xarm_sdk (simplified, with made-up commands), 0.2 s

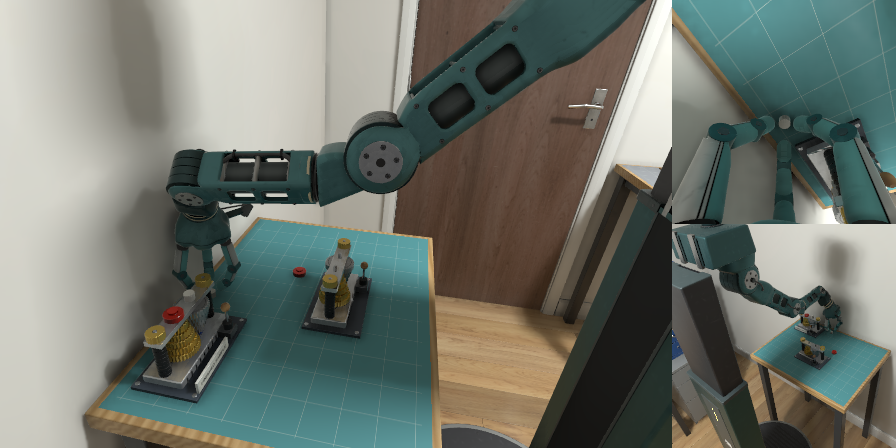R 624 -13 36, 3 0 -100, -49 87 -1, 27, tips 0 -22 153, 19 11 152, -19 11 152. Base. Camera 290 498 461, 16 -87 -47, -98 -20 3
arm.set_servo_cartesian([623.5, -13.1, 36.4, -179.2, 1.7, -150.3])
arm.set_gripper_position(158)
arm.move_thumb(0.0, -21.8, 152.8)
arm.move_index(19.1, 11.0, 152.5)
arm.move_middle(-19.2, 11.1, 152.4)
base.move(0.0, 0.0, 0.0)

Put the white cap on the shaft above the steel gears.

arm.set_servo_cartesian([621.7, -13.3, 22.1, -179.2, 1.7, -150.4])
arm.move_thumb(0.0, -21.7, 152.8)
arm.move_index(19.3, 11.3, 152.6)
arm.move_middle(-19.5, 11.4, 152.7)
base.move(0.2, 0.0, 0.0)
